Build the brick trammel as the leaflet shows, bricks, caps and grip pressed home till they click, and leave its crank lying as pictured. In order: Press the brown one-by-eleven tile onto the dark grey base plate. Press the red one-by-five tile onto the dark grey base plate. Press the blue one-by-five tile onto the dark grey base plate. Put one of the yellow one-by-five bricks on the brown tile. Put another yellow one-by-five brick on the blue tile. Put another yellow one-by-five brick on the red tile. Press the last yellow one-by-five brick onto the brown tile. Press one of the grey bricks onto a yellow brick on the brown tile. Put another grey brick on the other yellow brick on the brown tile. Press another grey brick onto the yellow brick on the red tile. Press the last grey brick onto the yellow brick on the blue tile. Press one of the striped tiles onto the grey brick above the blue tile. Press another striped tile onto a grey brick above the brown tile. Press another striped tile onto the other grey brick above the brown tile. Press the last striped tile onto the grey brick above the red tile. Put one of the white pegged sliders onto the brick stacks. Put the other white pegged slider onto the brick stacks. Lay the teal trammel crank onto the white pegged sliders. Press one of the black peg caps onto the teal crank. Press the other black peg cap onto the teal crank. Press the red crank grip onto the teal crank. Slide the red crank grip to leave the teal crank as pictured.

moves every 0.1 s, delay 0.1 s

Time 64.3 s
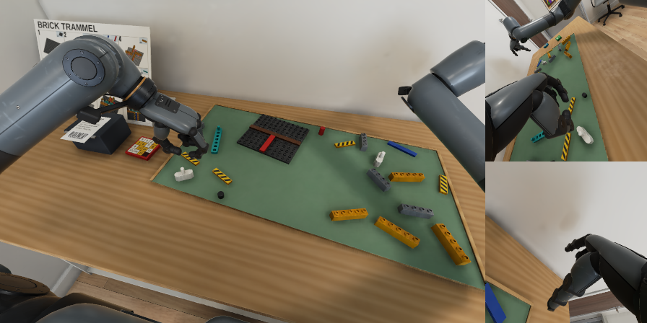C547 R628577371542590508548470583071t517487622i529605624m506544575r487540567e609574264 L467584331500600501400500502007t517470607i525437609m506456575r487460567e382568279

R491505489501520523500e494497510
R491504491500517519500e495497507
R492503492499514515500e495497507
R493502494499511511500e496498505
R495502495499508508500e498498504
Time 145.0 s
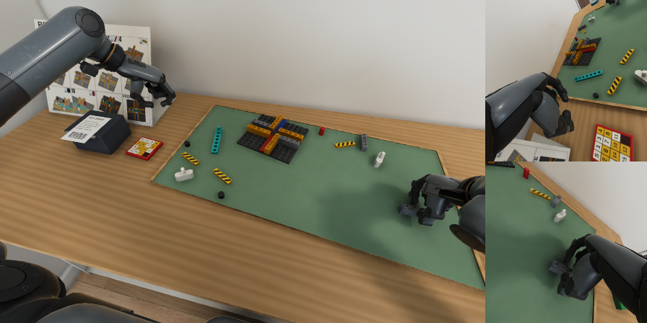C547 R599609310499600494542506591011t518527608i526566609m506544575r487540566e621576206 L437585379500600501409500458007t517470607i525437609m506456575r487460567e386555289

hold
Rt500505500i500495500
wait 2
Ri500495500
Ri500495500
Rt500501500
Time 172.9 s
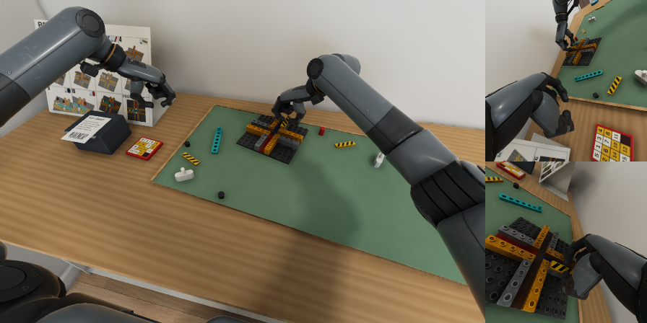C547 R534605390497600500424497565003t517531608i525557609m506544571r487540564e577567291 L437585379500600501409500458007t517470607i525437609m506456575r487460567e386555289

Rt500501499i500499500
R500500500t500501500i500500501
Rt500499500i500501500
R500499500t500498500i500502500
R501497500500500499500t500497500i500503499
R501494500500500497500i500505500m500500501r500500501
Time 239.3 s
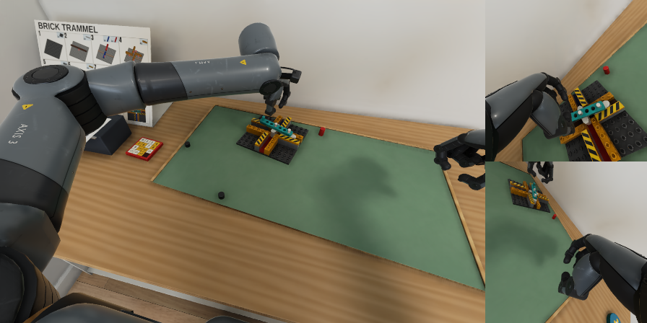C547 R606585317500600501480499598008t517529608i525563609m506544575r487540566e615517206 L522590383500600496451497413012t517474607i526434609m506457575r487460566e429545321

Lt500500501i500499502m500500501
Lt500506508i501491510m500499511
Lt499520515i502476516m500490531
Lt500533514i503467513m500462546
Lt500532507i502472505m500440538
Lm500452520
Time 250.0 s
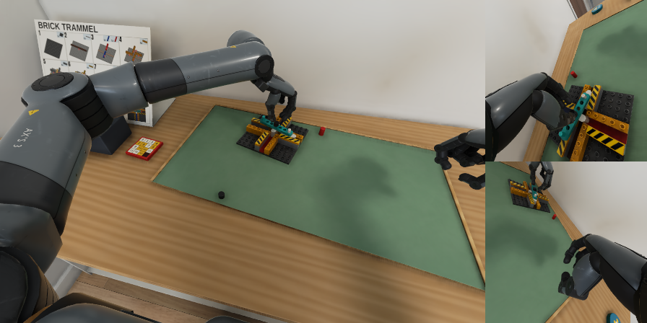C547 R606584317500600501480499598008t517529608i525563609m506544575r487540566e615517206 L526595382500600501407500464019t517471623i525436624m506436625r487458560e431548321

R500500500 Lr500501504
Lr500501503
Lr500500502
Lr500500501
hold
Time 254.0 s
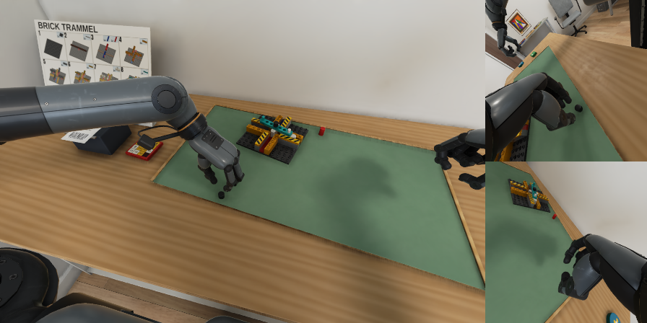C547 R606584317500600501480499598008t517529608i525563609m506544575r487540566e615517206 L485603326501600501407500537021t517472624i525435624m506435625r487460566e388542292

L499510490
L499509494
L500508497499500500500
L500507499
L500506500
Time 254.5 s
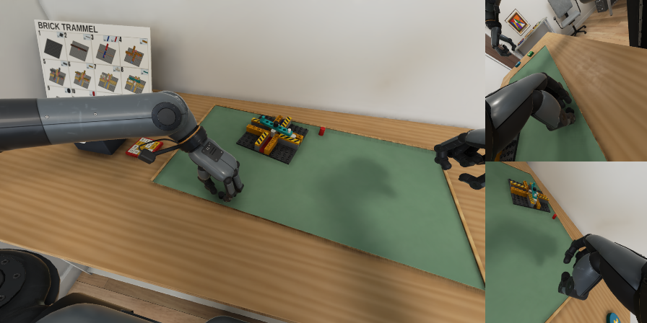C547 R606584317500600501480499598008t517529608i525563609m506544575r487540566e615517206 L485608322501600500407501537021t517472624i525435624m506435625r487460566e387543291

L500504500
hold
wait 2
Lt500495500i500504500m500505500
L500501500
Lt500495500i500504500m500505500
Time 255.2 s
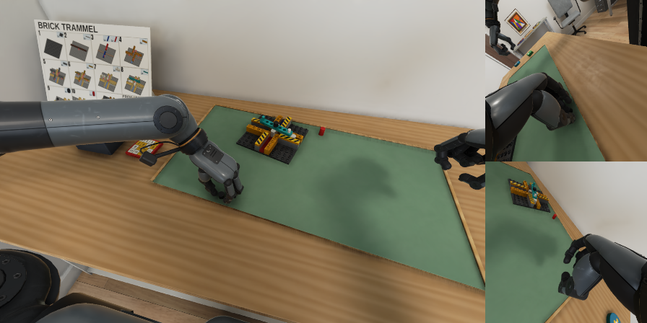C547 R606584317500600501480499598008t517529608i525563609m506544575r487540566e615517206 L485609322501600500407501537017t517470624i525436624m506437625r487460566e387544291

L500501500t500495500i500504500m500505500
Lt500494500i500504500m500505500
Lt500499499i500504500m500501499
Lt500499499i500504500m500500499
L500501500500500500500i500505500
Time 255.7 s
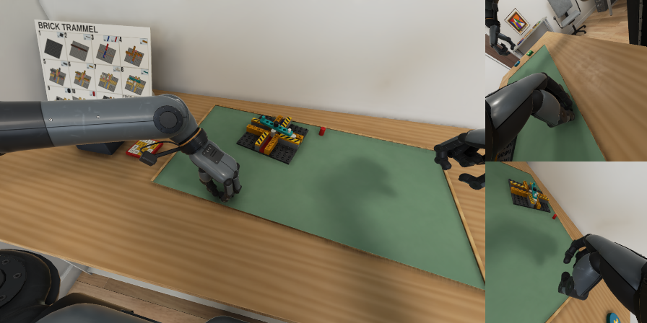C547 R606584317500600501480499598008t517529608i525563609m506544575r487540566e615517206 L484609322500600500407500537010t517468624i525442625m506441625r487460566e387544291

L500499500t500495499i500500499m500503500
L500497500t500490498i500501499m500505499r500500498
L500490500501498500500t501491498i500500499m500504499r500500497
L501482501501494500500
L507472506500488500500t500494499i500502499r500500497
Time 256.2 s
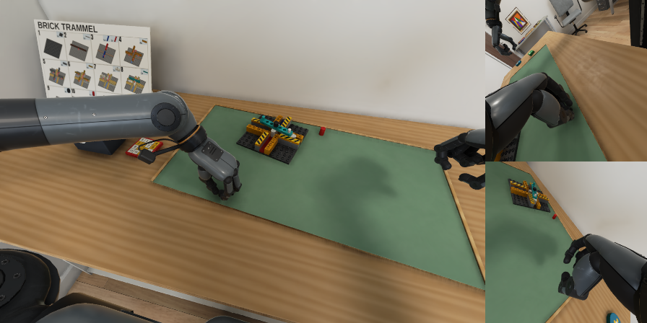C547 R606584317500600500480500598008t517529608i525563609m506544575r487540566e615517206 L484606322500600501406500535008t517466624i525442624m506441625r487460564e387543290

L514465514500481500500i500503499r500500497
L525472526500476500500e511496514
L535482536500473500500t500493498m500505498r500500497e518505526
L540491542500472500500r500499498e525511533
L542498543500472499500t501492497i500503499m500505497r500499498e530513534
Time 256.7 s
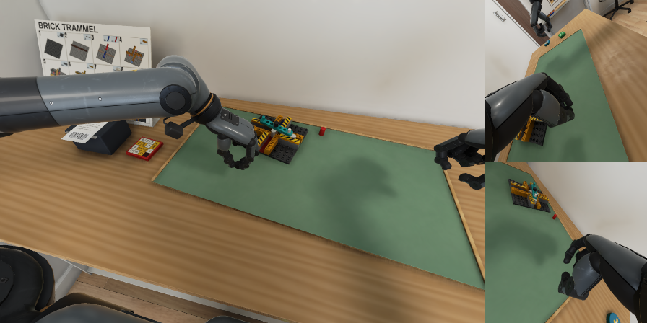C547 R606584317500600501480499598008t517529608i525563609m506544575r487540566e615517206 L497593335499600500400500494008t517466624i524442624m506441625r487460560e391540296

L542500543501472499500r500499498e534513533
L542500543501472499500r500499498e540511532
L542501543501472500500m500505498r500499498
L541502542501473500500
L538503539501475500500
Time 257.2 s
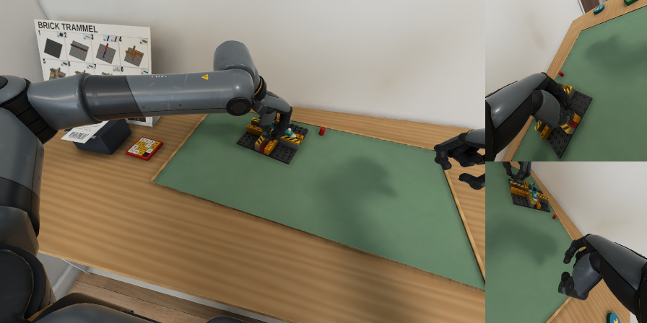C547 R606584317500600501480499598008t517529608i525563609m506544575r487540566e615517206 L520592359500600499417499445008t517466623i524442624m506441625r487458557e412546314

L533504534502478500500
L523506524502484500500
L513507514501490499500
L506505506501495499500
hold
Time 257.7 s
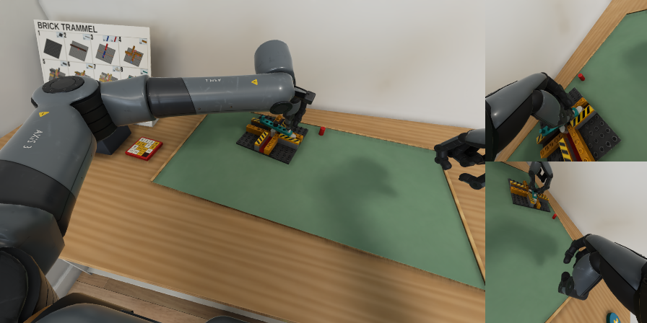C547 R606584317500600501480500598008t517529608i525563609m506544575r487540566e615517206 L534595372501600500438500422008t517466623i524442624m506441625r486458557e432550321

hold
hold
L499501500
L499503501
L500504501
L500504500
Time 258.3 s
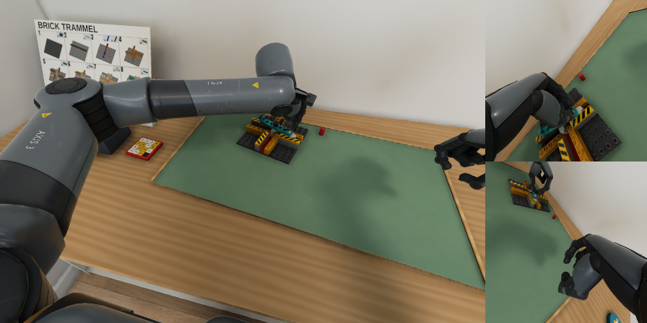C547 R606584317500600501480499598008t517529608i525563609m506544575r487540566e615517206 L533595373501600501438501422008t517466623i524442624m506441625r486458557e432551321

L500503500
L500502500
L500502500
L500503500
L500503500
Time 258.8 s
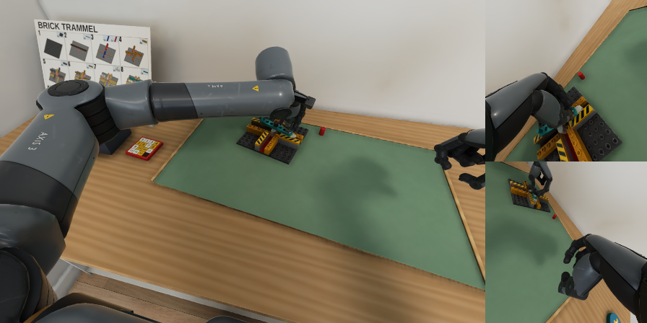C547 R606584317500600501480499598008t517529608i525563609m506544575r487540566e615517206 L533597373501600501438501422008t517466623i524442624m506441625r486458557e432551321

L500503500
L500503500
L500502499
L500502499
hold
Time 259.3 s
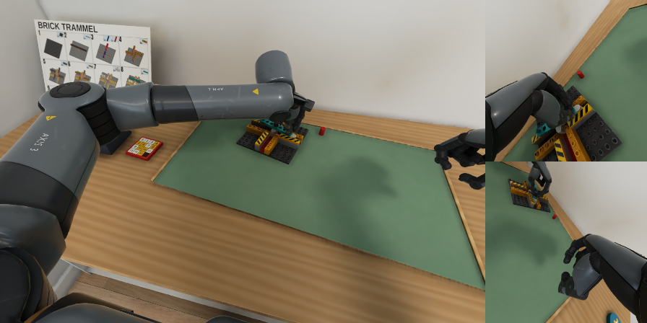C547 R606584317500600501480499598008t517529608i525563609m506544575r487540566e615517206 L533599373501600501438501422008t517466623i524442624m506441625r486458557e432552321

hold
Lt500494499
Lt500498500i500501500m500502500
L500500500t500501500i500499500m500499500
Li500498500m500498500
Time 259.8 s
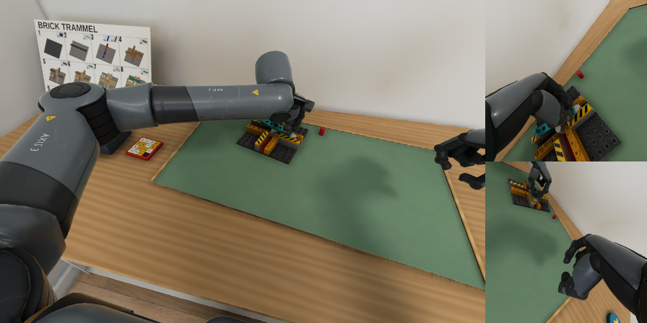C547 R606584317500600501480499598008t517529608i525563609m506544575r487540566e615517206 L533599373501600501438501422009t517467624i524442624m506441625r486458557e432552321

L500499500t500501500i500498500m500498500
L500496500t500502500i500497500m500497500
L500491501t500504500i500496500m500496500
L501488503i500496500m500496500
L505491510500500501500i500497500m500497500r500501505
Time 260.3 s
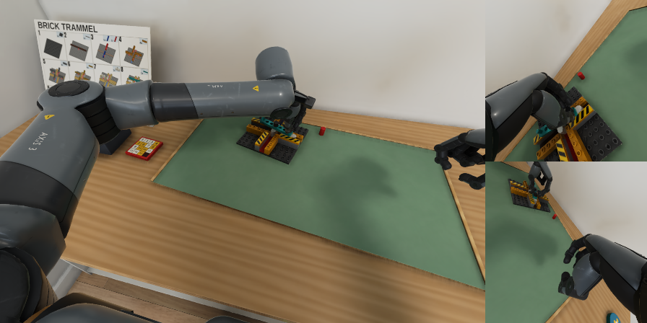C547 R606584317500600501480499598008t517529608i525563609m506544575r487540566e615517206 L534596373501600501438501422016t517470624i525438624m506437625r486458557e432552321

L509497516i500498501r500502506e515494502
L506500512r500502507
L502500504i500499500r500501505
Lr500500504
hold
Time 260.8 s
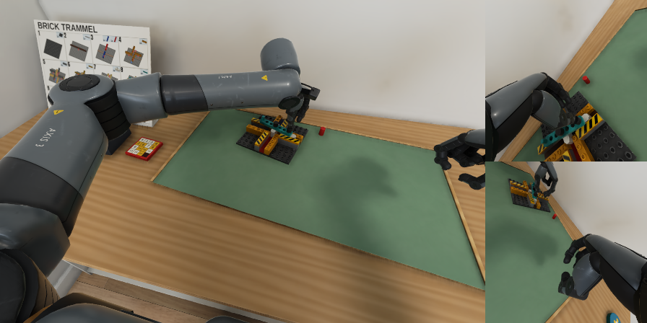C547 R606585317500600501480499598008t517529608i525563609m506544575r487540566e615517206 L536595378500600500438500422020t517471624i525435625m506435625r487460565e437550322

L499501500i500499500
L499507501
L499514501501500499500
L498520500
L497526501
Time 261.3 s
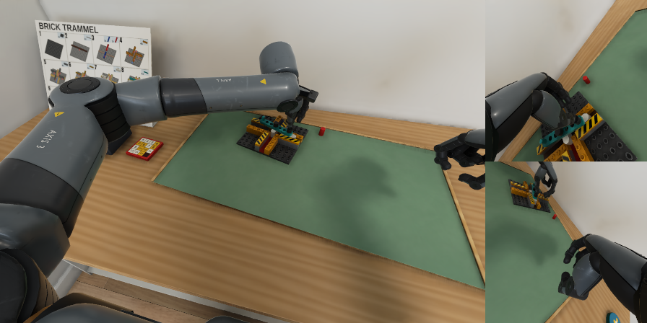C547 R606584317500600501480499598008t517529608i525563609m506544575r487540566e615517207 L536596379501600502438502422021t517471623i525435624m506435625r487460566e437551323

L497527502
Lt500502501
hold
Lt499504502
hold
Lt499505502
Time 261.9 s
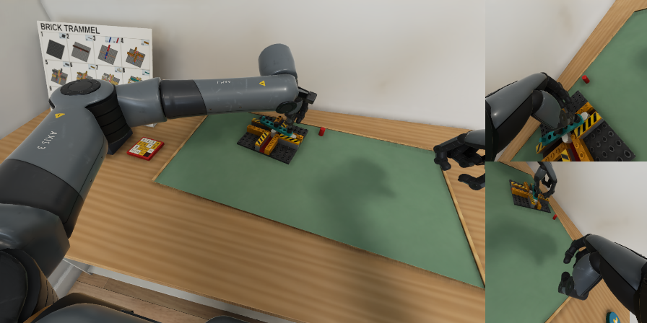C547 R606584317500600501480499598008t517529608i525563609m506544575r487540566e615517208 L536596379501600502437502422019t517470623i525435624m506435625r487460566e437552324

L498524503
L499513502
L500501501t500506502
L506495502500498500500t500507502
L513493503501495500500
L527492506501491500500t500501500
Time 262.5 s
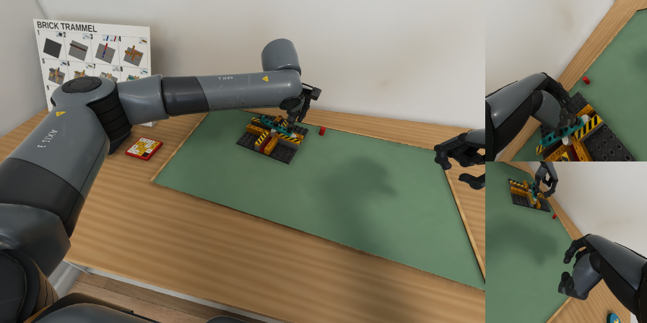C547 R606584317500600500480500598008t517529608i525563609m506544575r487540566e615517205 L537595378500600500440500420024t517475625i525434624m506435625r487460566e437550322

L540496509501488500500t500497499
L545505511501486500500e556498499
L541513510500486500500t500497499
L527516506500489499500
L513516503501493499500
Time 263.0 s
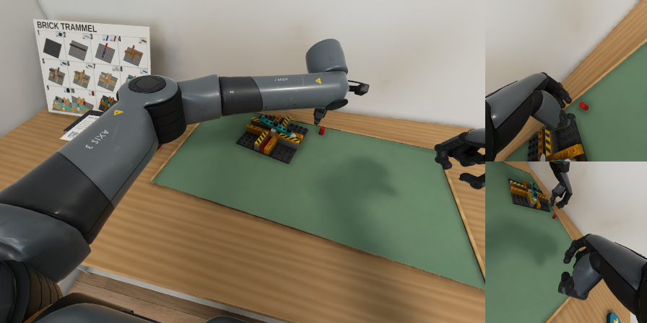C547 R606584317500600500480500598008t517529608i525563609m506544575r487540566e614517206 L557597383500600500459500409022t517472624i525434625m506435625r487460566e462550322

L503510502
hold
hold
hold
L506504498500499500500
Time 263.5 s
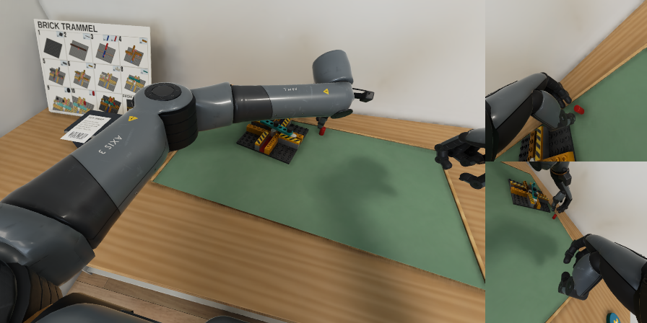C547 R606584317500600501480499598008t517529608i525563609m506544575r487540566e615517206 L559600384501600501463501407021t517472623i525434625m506435625r487460566e467552320

L512509496
L510510497
L504509499
L500507500
L499506500
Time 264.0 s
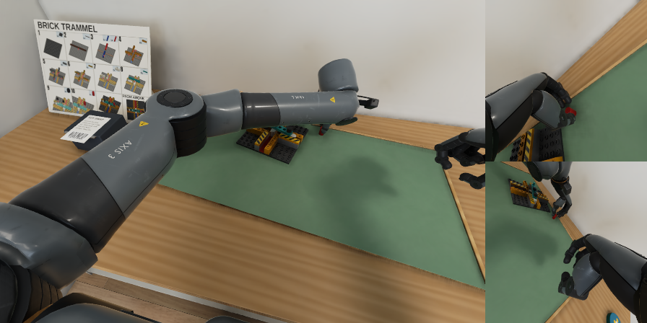C547 R606584317500600501480499598008t517529608i525563609m506544575r487540566e615517206 L563605382500600501464501407021t517472623i525434625m506435625r487460566e471554319

L500504500
L500503500
hold
hold
L500500500
hold
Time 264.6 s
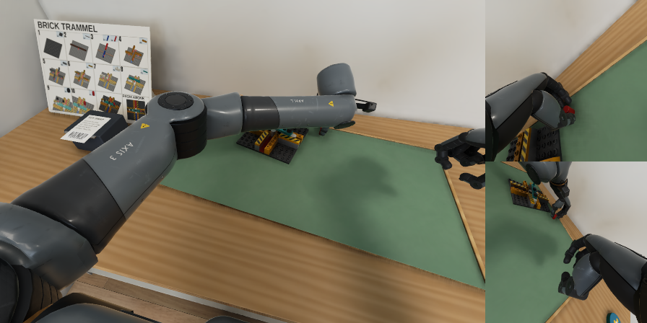C547 R606584317500600501480499598008t517529608i525563609m506544575r487540566e615517206 L563606383501600501464501407021t517472623i525434625m506435625r487460566e471555319

Lt500498500i500502500m500503500
Lt500496500i500504500m500506500
L500500499500500501500t500496500i500505500
Lt500496500i500505500m500506500
Lt500496500i500505500m500506500
Lt500498500i500505500m500503500
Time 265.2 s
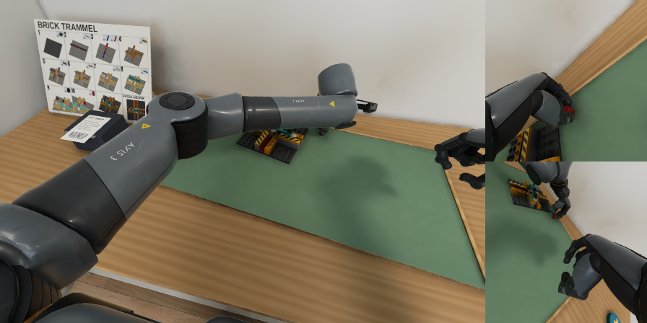C547 R606584317500600501480499598008t517529608i525563609m506544575r487540566e615517206 L563606382500600501464501407012t517468624i525439625m506440625r487460566e472555319

Lt500501500i500505500m500500499
L500500500i500505500
Lt500496499i500501500m500504499
L500498500t501490498i500501499m500506499r500500498
L500496500t501492498i500500499m500505499r500500497
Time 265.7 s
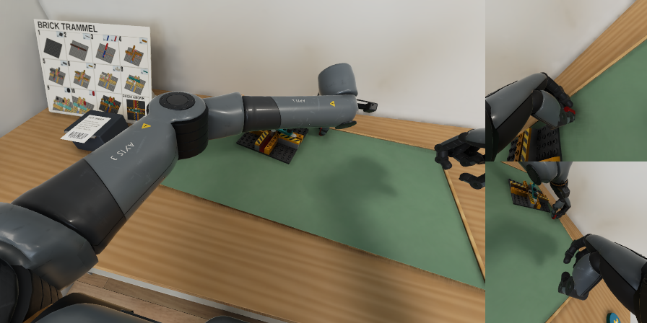C547 R606584317500600501480499598008t517529608i525563609m506544575r487540566e615517206 L563606382500600501464501407010t517469624i524444625m506442625r487460566e472555319

L500490500i500501499
L500484500i500502499r500500497
L499477500i500503499m500505498r500500497e498486501
L496474500500499500500t500493498
L482472502500497500500r500500497
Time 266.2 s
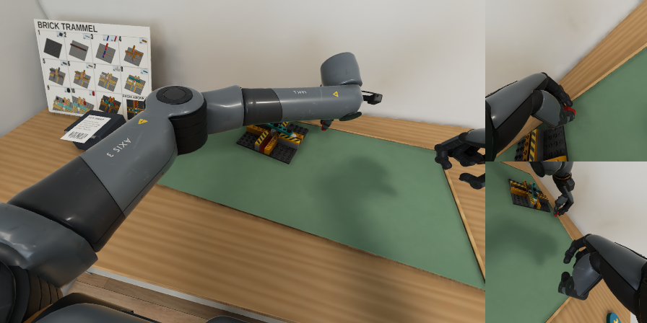C547 R606584317500600501480499598008t517529608i525563609m506544575r487540566e615517206 L563600382500600501464501407008t517467623i524443624m506443626r487459562e471552319

L467475503500495500500r500499498
L453483506500494500500m500505497r500499498
L445494506500493500500t500492498i500503499m500506497r500499498e450498507
L442499507500493500500r500499498e448498504
Re501501500 L443500507499493500500r500499498e452498500
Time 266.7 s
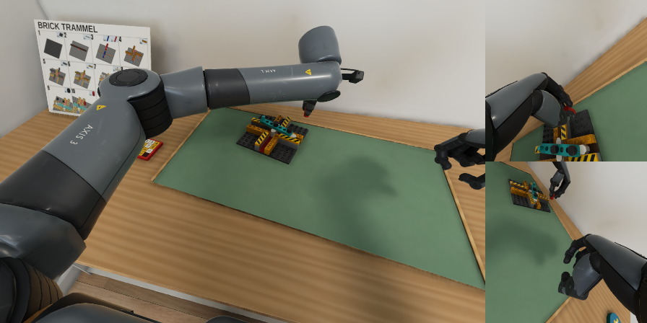C547 R606584317500600501480499598008t517529608i525563609m506544575r487540566e615517206 L544589385500600502473502404008t517467623i524443624m506443625r487458559e453548323

L447502506499493500500e456501497
L454503505499494501500e464501495
L468503503500496501500
L481505502500498500500
L491503501500499500500
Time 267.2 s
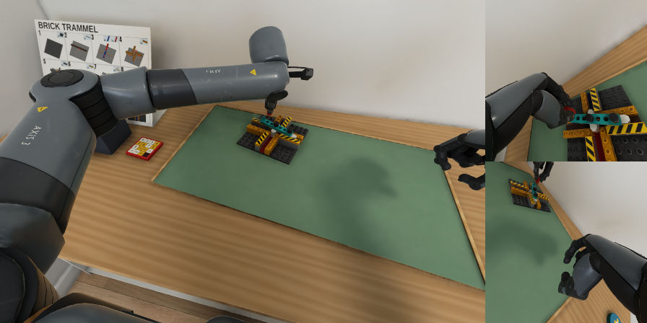C547 R606584317500600500480500598008t517529608i525563609m506544575r487540566e615518206 L518590387500600501484501401008t517467623i524444624m506443625r486457557e432547321

hold
hold
hold
L500501501
L499503501499500500500
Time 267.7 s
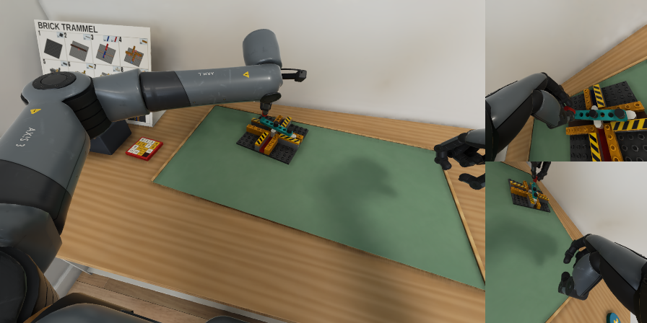C547 R606584317500600501480499598008t517529608i525563609m506544575r487540566e615518206 L516591388500600501485501401008t517467623i524444624m506443625r486457557e430548321

L499505501
L500504501
hold
L500502500
L500503500
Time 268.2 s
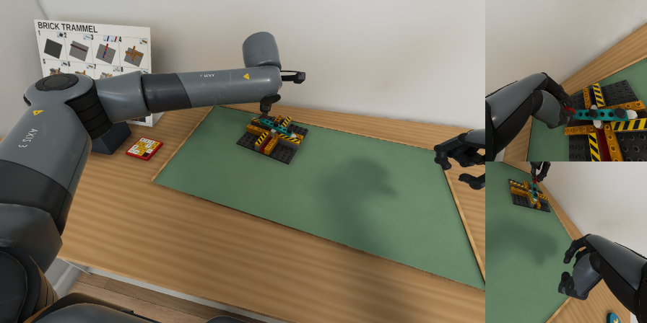C547 R606584317500600501480499598008t517529608i525563609m506544575r487540566e615518206 L515593388500600501485501401008t517467623i524444624m506443625r486457557e430549321

L499503500
L499505500t499492498m500506497
L499507500
L500500500
hold
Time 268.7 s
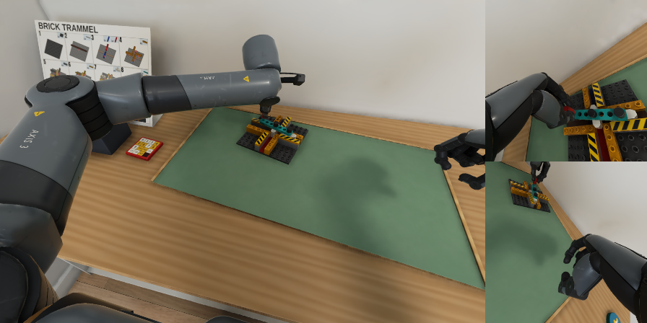C547 R606584317500600501480499598008t517529608i525563609m506544575r487540566e615518206 L516594388500600501485501401007t517467624i524444624m506443624r486457557e430549321

hold
hold
hold
hold
L499501500
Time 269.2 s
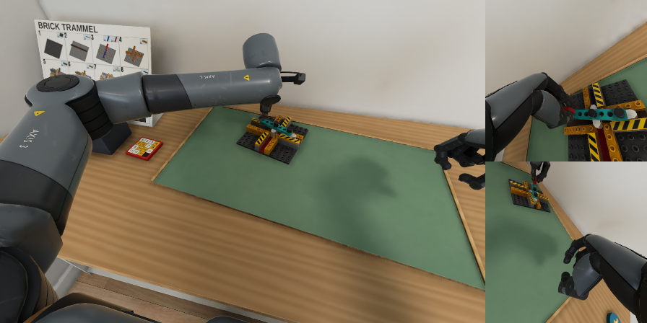C547 R606584317500600501480499598008t517529608i525563609m506544575r487540566e615518206 L516593388500600501485501401008t517467624i524444624m506443624r486457557e430549321

L499501500
L500501501
hold
L499501501
hold
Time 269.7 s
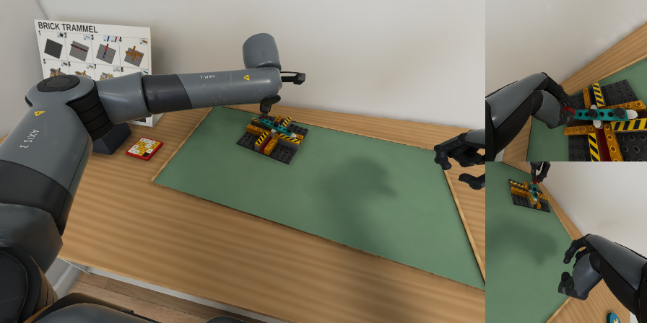C547 R606584317500600501480499598008t517529608i525563609m506544575r487540566e615518206 L515593388500600501485501401008t517468624i524444624m506443624r486457557e430549321

L499501500
L499501499
L500499498
hold
L501499499
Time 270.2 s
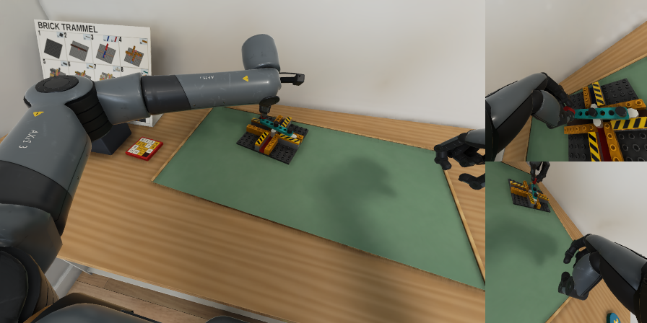C547 R606584317500600501480499598008t517529608i525563609m506544575r487540566e615518206 L515594388500600501485501401008t517468624i524444624m506443625r486457557e429549321

L502500500
hold
L501500501
L500500501t499494499i500501500m500505498
L499500501r500500501
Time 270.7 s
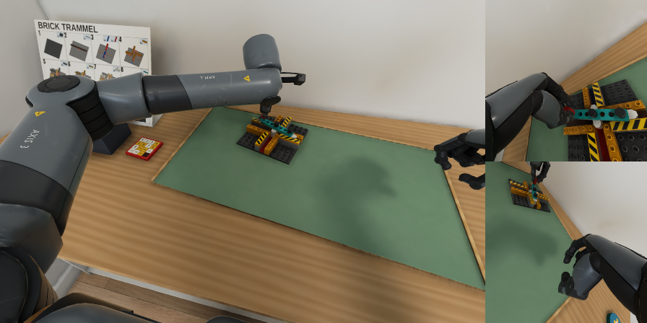C547 R606584317500600501480499598008t517529608i525563609m506544575r487540566e615518206 L516594388500600501485501401008t517468624i524444624m506443625r486457557e430549321

hold
L499500499t500493498i500501500
hold
hold
hold
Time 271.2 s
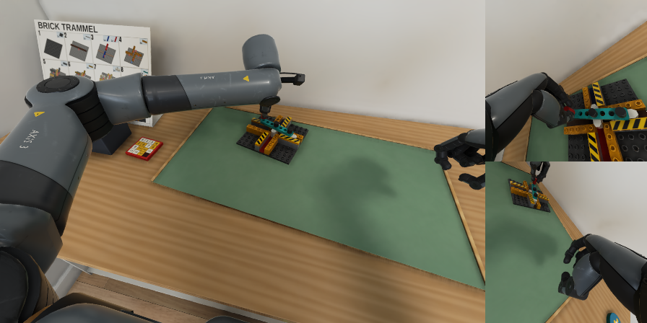C547 R606584317500600501480499598008t517529608i525563609m506544575r487540566e615518206 L515594388500600501485501401008t516468624i524444625m506443625r487457558e430549321

hold
L499500501
Lr500501501
L500501500
L500503499
L500504500
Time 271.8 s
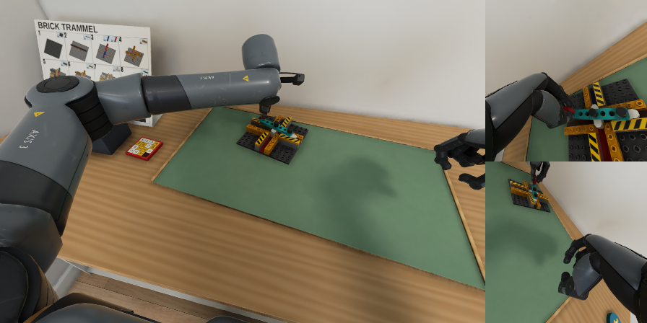C547 R606584317500600501480499598008t517529608i525563609m506544575r487540566e615518206 L515594388500600501485501401008t516468624i524444625m506443625r487458559e430550321

L500504500
L500503500
L500502500
L500502500
hold
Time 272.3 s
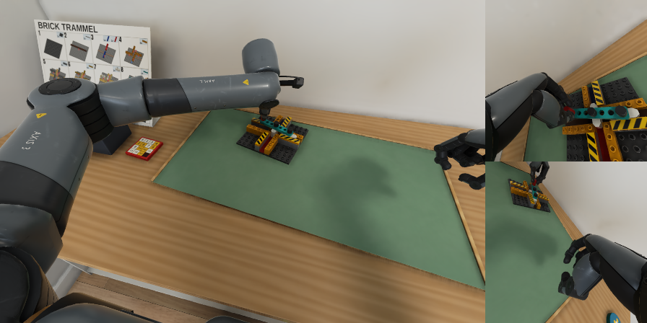C547 R606584317500600501480499598008t517529608i525563609m506544575r487540566e615518206 L515596388500600501485501401008t516468624i524444625m506443625r487458559e430550321

hold
hold
Lt500497499i500501500m500503499
Lt499500500i500501500m500501500
Lt500501500i500499500m500499500
Lt500501500i500498500m500498500
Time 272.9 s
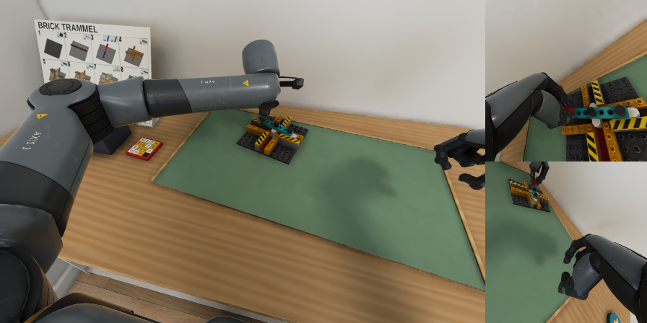C547 R606584317500600501480499598008t517529608i525563609m506544575r487540566e615518206 L515596388500600501485501401009t516468624i524444625m506443625r487458559e430551321

L500498500t500502500i500496500m500497500
L500495500t500503500i500496500m500497500
L499489501t500505500i501492500m500493500r500501503
L499486503t501502500r500501505
L499490511m500496500r500501506
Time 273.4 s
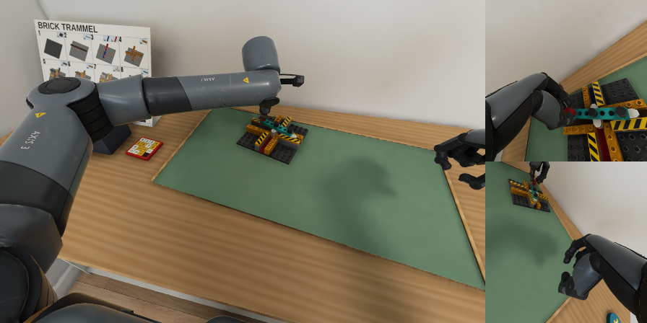C547 R606584317500600501480499598008t517529608i525563609m506544575r487540566e615518206 L515593389500600501485501401019t516473624i525437625m506437625r487459560e430549321

L499497517r500500505
L499501512t500499500r500500503
L500501504
hold
hold
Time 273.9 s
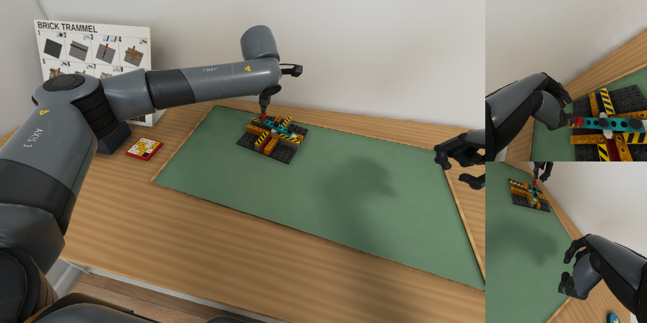C547 R606584317500600500480500598008t517529608i525563609m506544575r487540566e615518206 L515592394500600500485500401022t517472624i525434625m506434625r487460566e432549321

L499506500
L499512500
L499514500
L498518500
L498518501t500501500m500500499e499504500
